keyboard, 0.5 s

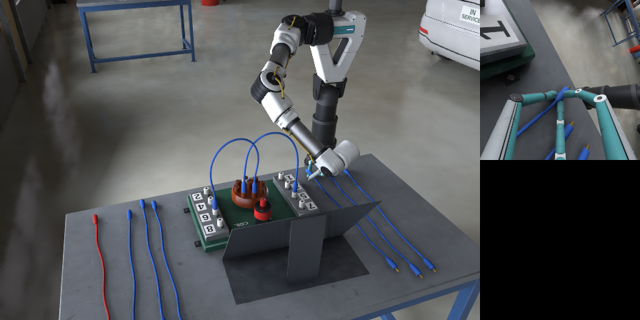R 288 919 1332, -23 72 66, 69 -36 63, 14, tips 0 -13 199, 12 7 200, -11 8 200. Base. Camera 935, 0 54 84, 100 1 0

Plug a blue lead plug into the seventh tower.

> a16 r4 w44 k3 l1 x14 thumb 0 6 -2 index -6 -3 -3 middle 5 -3 -3
